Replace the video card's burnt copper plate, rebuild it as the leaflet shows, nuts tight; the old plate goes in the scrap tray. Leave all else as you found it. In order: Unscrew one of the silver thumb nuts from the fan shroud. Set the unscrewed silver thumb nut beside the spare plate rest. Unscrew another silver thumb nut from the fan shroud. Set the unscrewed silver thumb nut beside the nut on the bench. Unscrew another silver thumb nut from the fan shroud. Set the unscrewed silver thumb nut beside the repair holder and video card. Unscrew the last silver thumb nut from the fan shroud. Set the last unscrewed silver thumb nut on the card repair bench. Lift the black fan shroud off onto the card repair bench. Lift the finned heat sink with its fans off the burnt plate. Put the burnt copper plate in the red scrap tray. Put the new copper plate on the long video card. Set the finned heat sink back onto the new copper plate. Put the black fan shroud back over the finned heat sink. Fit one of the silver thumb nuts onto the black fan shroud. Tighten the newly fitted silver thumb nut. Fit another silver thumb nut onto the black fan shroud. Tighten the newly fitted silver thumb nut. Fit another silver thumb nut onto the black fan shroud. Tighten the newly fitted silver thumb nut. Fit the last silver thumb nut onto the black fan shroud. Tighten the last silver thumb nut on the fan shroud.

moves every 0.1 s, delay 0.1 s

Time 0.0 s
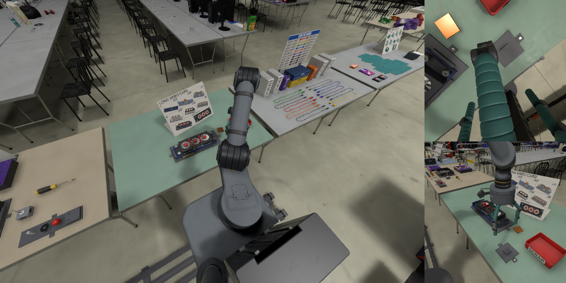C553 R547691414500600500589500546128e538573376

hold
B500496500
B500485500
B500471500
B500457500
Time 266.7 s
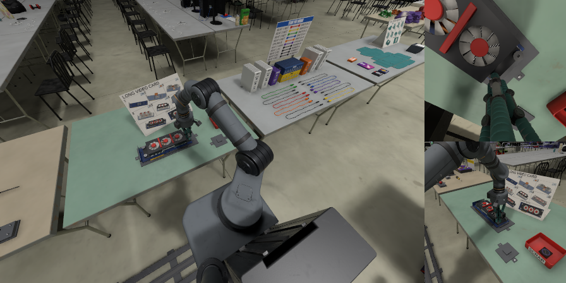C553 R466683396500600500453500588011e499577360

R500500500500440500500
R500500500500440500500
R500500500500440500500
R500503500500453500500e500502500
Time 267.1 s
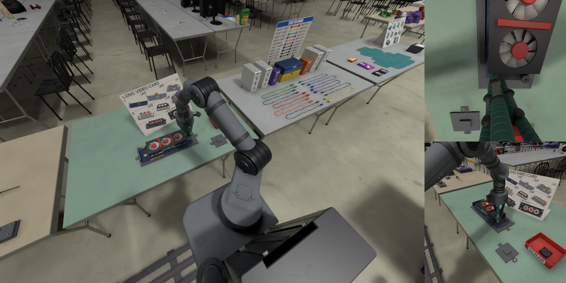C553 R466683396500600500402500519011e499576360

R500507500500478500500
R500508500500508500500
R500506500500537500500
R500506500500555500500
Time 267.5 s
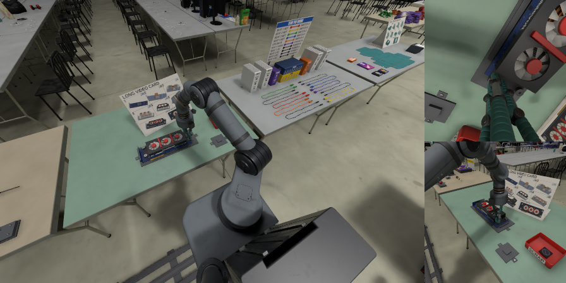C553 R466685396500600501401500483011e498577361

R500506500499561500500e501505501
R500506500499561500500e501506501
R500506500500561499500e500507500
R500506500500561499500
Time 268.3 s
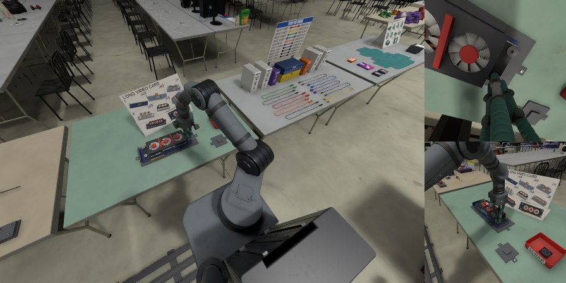C553 R466685396500600501500499600011e499578360

R500506501500561500500
R500506501500561500500e501505500
R500506501500561500500e503508499
R500506501500561499500e500506500
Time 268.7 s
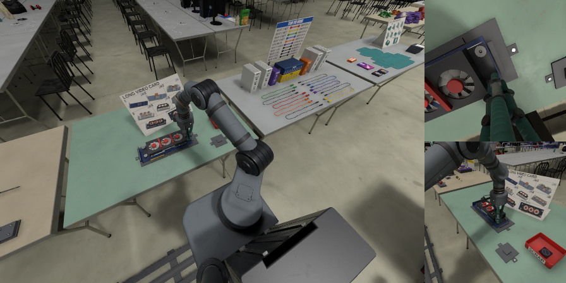C553 R466684396500600500578500563011e499578361

R500506501500561500500e500504501
R500506501500561500500
R501506501500561500500
R501506500500561500500
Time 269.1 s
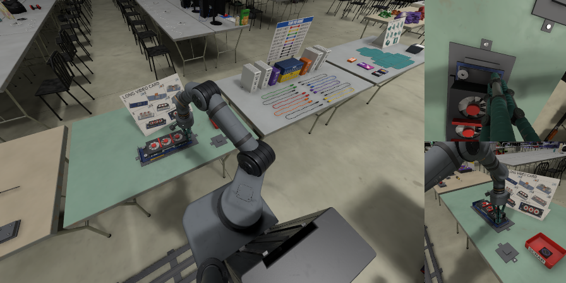C553 R466685396500600500598500478011e500579360

R501506500500561499500
R501506500500561499500e501508499
R501506500500561500500e501506500
R501506500500562500500e500504501
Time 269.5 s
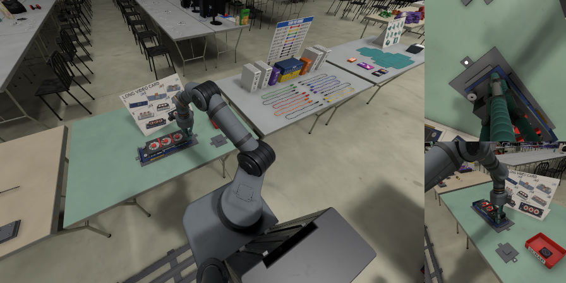C553 R466685396500600500544500410011e500580360

R501506500499561499500e500504501
R501506500499561499500e500505501
R501506500500561499500e500506500
R501506500500548499500
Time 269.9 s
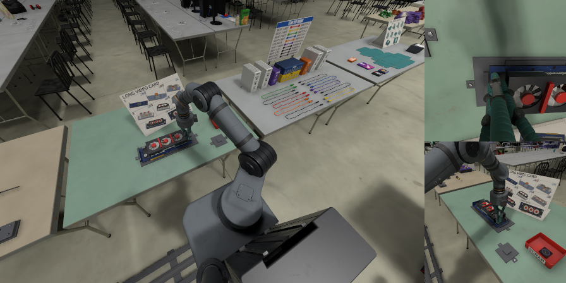C553 R466684396500600500457500410011e500580360

R501506500500524500500
hold
hold
R500502500
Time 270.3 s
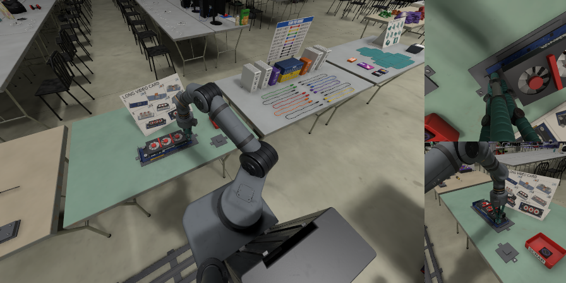C553 R466685396499600501423500436011e501581359

R500498500499496499500
R500497500500476499500
R500497500500453500500
R501499499500442501500
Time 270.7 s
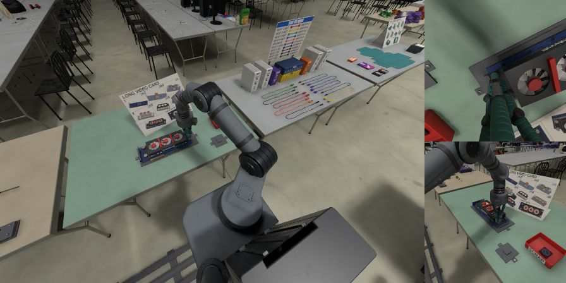C553 R466684395500600500434500425011e501580359

R500500501500441501500
R500500501500441500500
R500500500500440500500e499501501
R500500500500440500500
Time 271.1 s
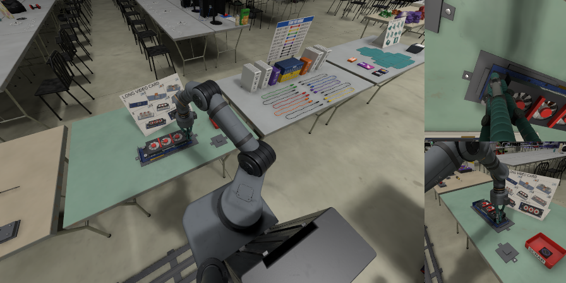C553 R466684395500600500515500401011e500578359

R501500500500440500500
R500501500500440500500
R499501500499440500500
R499500499499440500500e500502500
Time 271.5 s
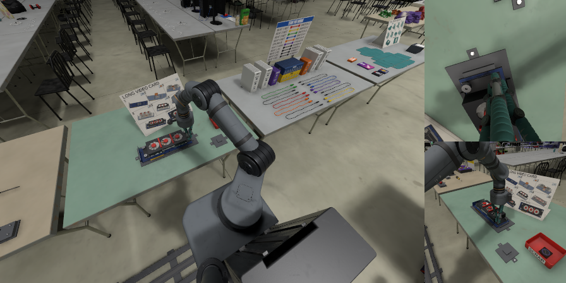C553 R466684396500600501587500450011e500578359

R500500500500441500500
R501500500500440501500
R500500500499440501500
R500500500500440500500
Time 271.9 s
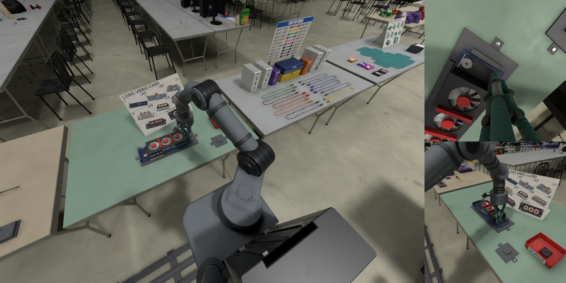C553 R466684395500600500593500536011e500578360

R500500500500440500500
R500500500500440500500
R500500500500440500500
R500500500500440500500e500502500
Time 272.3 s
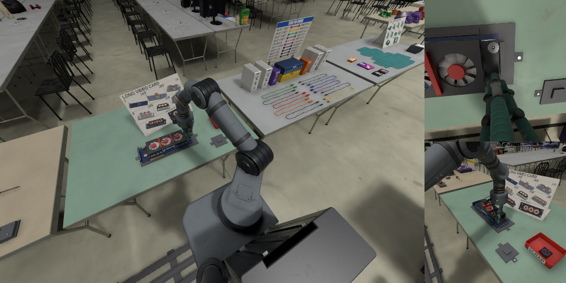C553 R466684395500600500530500595011e499577360

R500500500500441500500
R500500500500440500500
R500500500500440500500
R500501500500440500500
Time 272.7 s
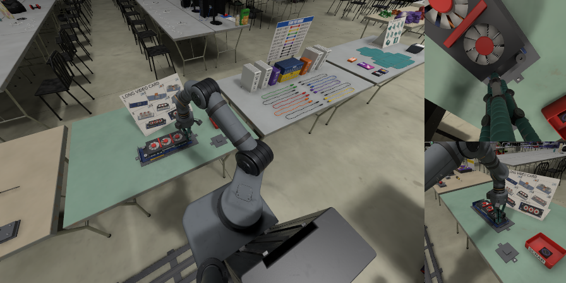C553 R466684395500600500444500583011e499577360

R500500500500440500500
R500500500500440500500e500502500
R500501500500444500500
R501505500500465500500
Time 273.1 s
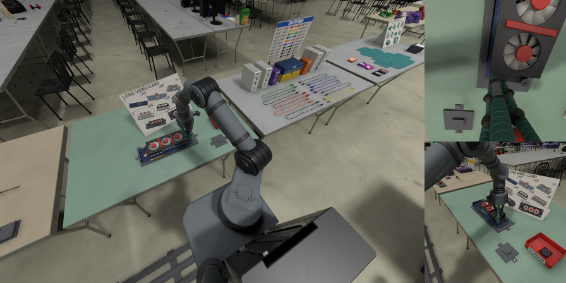C553 R466684395500600500400500507011e499576360

R500508500500492500500
R500506500500524499500
R500506500500548499500
R500506500499558500500
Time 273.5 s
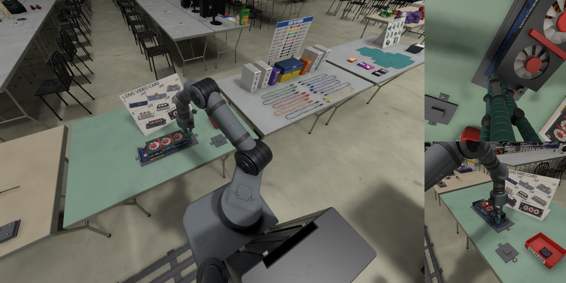C553 R466685396500600501400500491011e498577361

R500506500500561500500e500506501
R500506500500562500500e501506500
R500506500500561500500e500506501
R500506501499561500500
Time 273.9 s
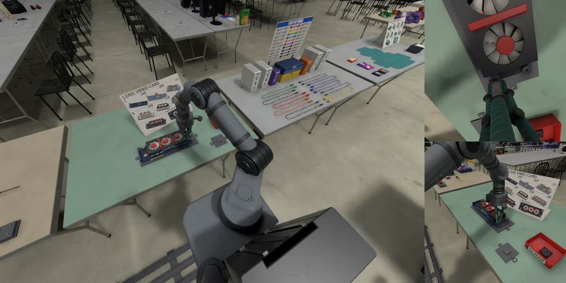C553 R466685396500600501429499571011e499577360

R500506501499561500500
R500506501500561500500
R500506501500561499500
R500506501500561499500e500506500
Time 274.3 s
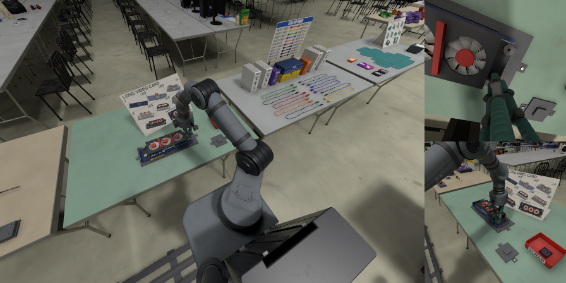C553 R466685396500600501511500599011e499578361

R500506501500561500500
R501506501500561500500
R501506501500561500500
R501506501500562500500
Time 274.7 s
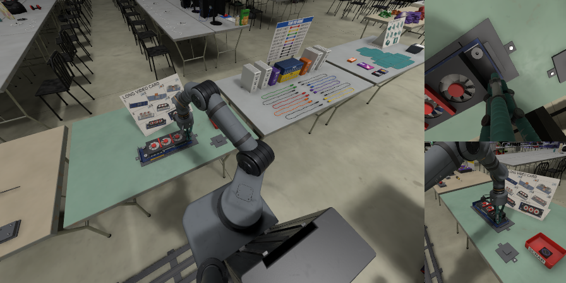C553 R466685396500600500584500554011e499579361

R501506501500562500500
R501506500500561500500e501506500
R501506500500561499500e501506499
R501506500500561499500e501506499
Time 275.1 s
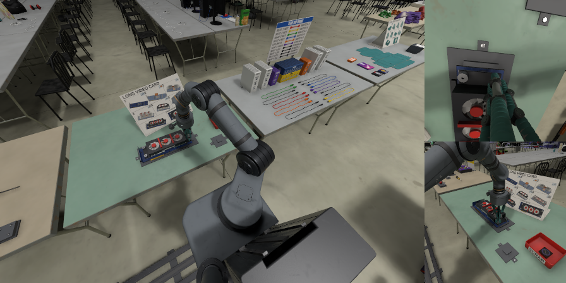C553 R466685396500600500595500468011e500579360

R501506500500561500500
R501506500500561500500
R501506500499561500500
R501506500499561499500
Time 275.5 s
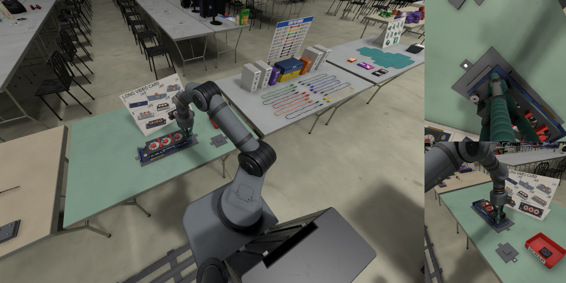C553 R466685396500600501534501406011e500580360

R501506500500561499500e501507499
R500506500500561499500
R500506500500557500500
R500506500500536500500
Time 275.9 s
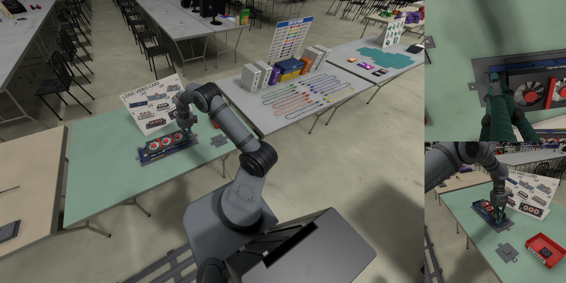C553 R466685396500600501447500415011e501581360

R500506500499514499500
R500506500499503499500
hold
hold
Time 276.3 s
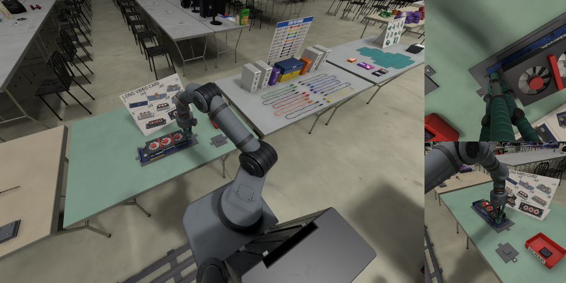C553 R466685396500600500423500436011e501581360

R500502500
R500498500500497500500
R500497500500477500500
R500497499500456500500
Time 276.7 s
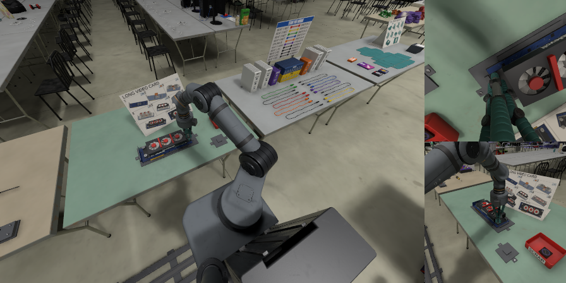C553 R466685395500600500425500434011e501580359

R500499499500446500500
R500500501500444500500
R500500501500443501500
R500500500499444500500e501502500
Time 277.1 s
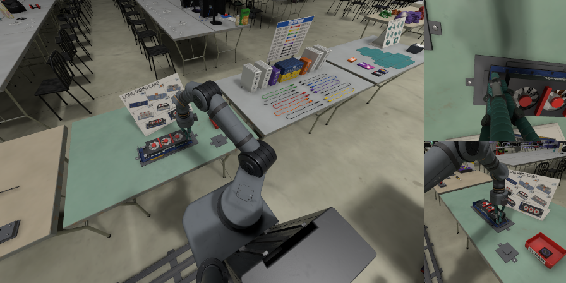C553 R466684395500600500488501401011e500579359

R500500500500444500500
R500501500500444500500
R500501500500443500500
R500500500499444500500
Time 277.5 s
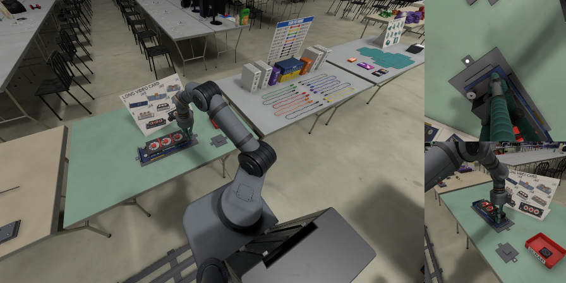C553 R466684395500600501566500425011e500579359

R500499500499444500500
R500500500500444501500
R500501500500444501500
R501500500500444500500e501503500
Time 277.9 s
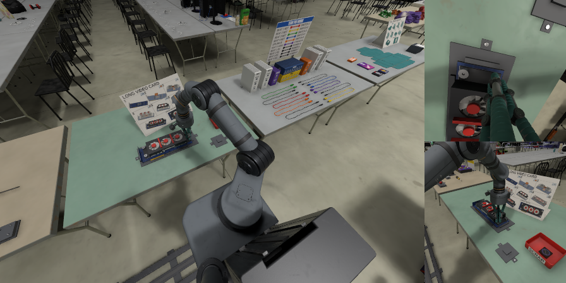C553 R466684395500600500600500500011e500578360

R500500500500444500500
R500500500500444500500
R500500500499443500500
R499500500499443500500
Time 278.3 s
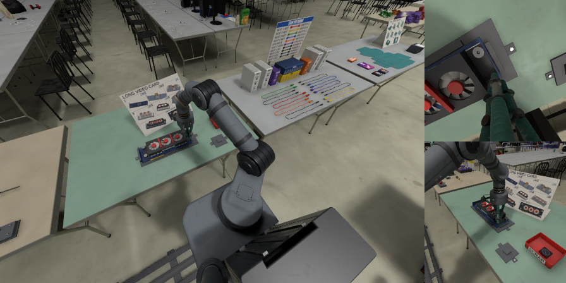C553 R466684395500600501567500575011e500578360

R500500500500444500500
R500500500500444500500
R500500500500444500500
R500500500500443500500e501502499
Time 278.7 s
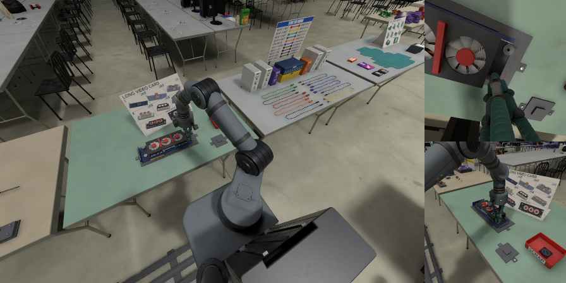C553 R466684395500600500489500599011e499577360

R500500500500443500500
R500500500500444500500
R500500500500444500500
R500502500500448500500
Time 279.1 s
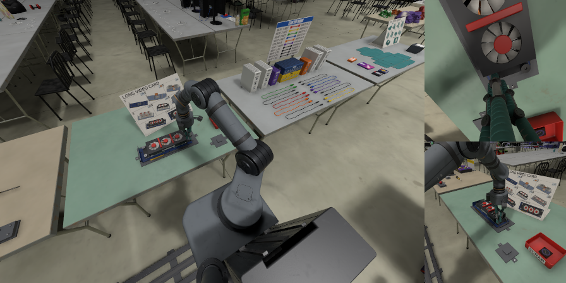C553 R466684395500600500418500557011e499577360

R500508500500467500500
R500514500500492500500
R500512500500522500500
R500513500499545500500
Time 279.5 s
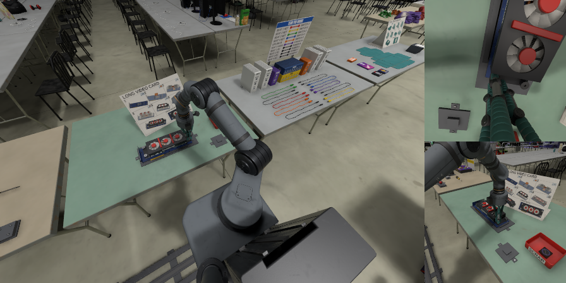C553 R466685396500600501401500512011e498577361

R500513500499555499500e499508501
R500513500499557499500e500511501
R500513500499558500500
R500513500499558500500
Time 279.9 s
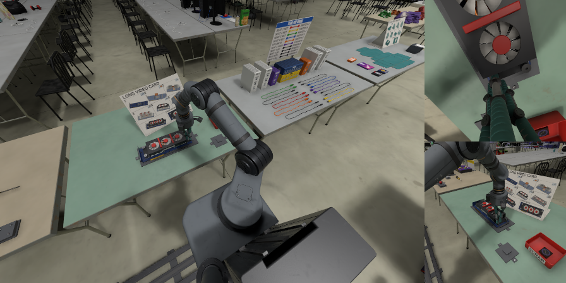C553 R466685396500600501434499575011e498578361

R500513500499557499500
R500513500499557499500
R500513500500558500500
R500513501500558500500e500508501
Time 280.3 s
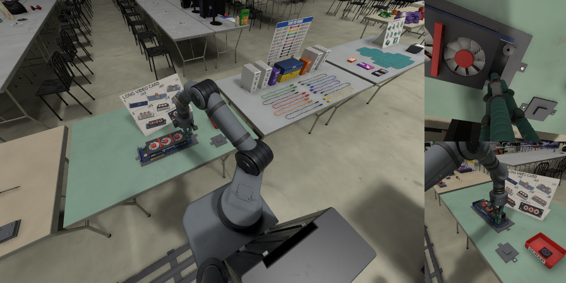C553 R466685396500600501512499599011e498578361

R500513501499557500500e502511501
R500513501499557500500
R500513501499558499500
R500513501499558499500
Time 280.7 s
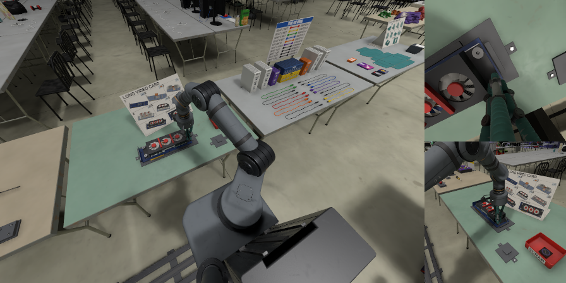C553 R466685396499600501582500557011e499579361

R501513501500557500500
R501513501500557500500
R501513500499557499500
R501513500499558499500e501510500
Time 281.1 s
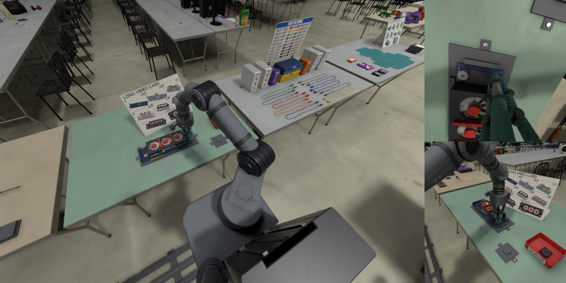C553 R466685396499600501597501476011e499579361

R501513500500558499500
R501513500500558499500
R500513500499558499500
R500513500499558500500
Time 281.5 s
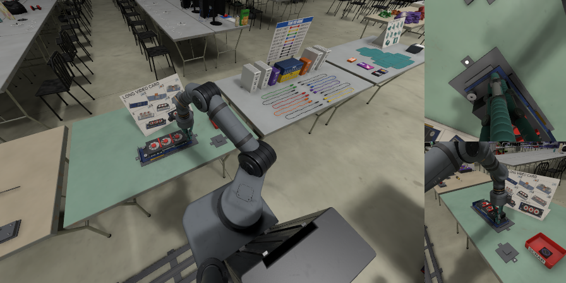C553 R466685396500600501547501412010e499580361

R500513499500558500500
R501513498500558499500
R500513498499558499500e500511500
R499511499499554499500
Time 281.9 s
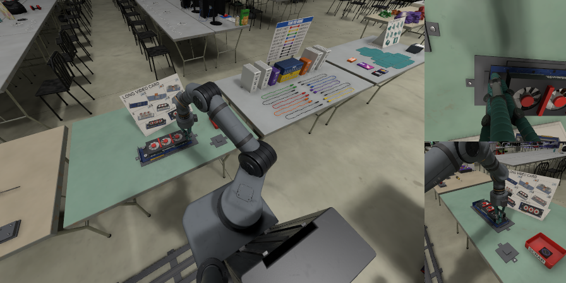C553 R466685396500600501464501407010e500580360

R500505499499535500500
R499497499
R499482499500503500500
R500470500
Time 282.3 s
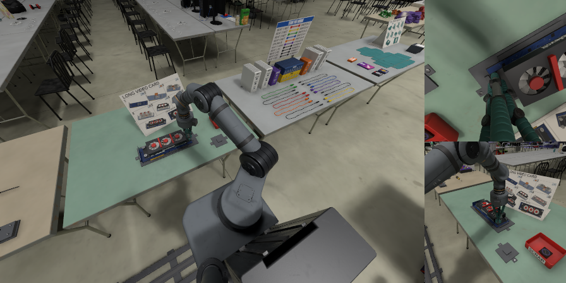C553 R466685395500600500424500435011e501580359

R501478499
hold
hold
hold
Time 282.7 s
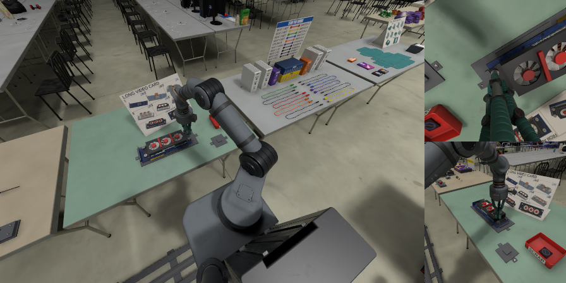C553 R466676395500600501423500436011e503575357

R500491500499500500540
R500482500500500500540
R500476501500500500540
R500474499500500499540
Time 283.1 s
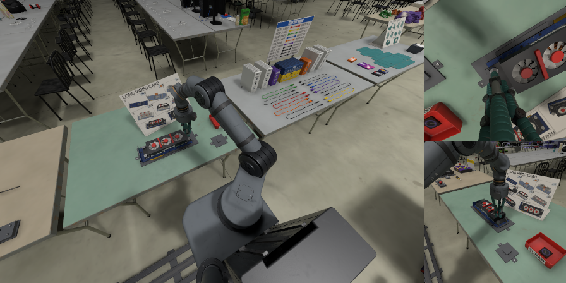C553 R466672395500600500423500436019e503573357

R500472497500501499540
R500472493500500500540
R502475488499500500540
R504479483499500500540
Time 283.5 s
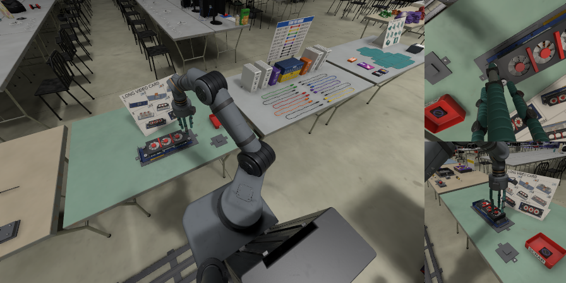C553 R467661394500600501423500436054e505567354

R504486481500500500540
R503493482500500499540
R501498489499500499540
R500500497499500500538
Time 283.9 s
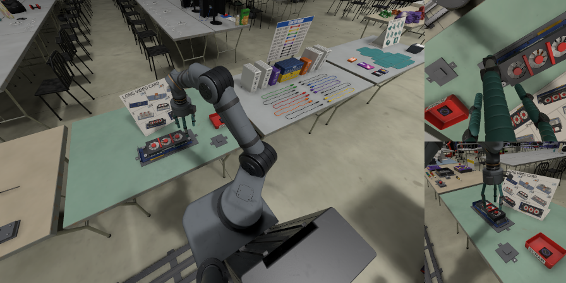C553 R468654386500600501423500436090e508561348

hold
hold
hold
hold
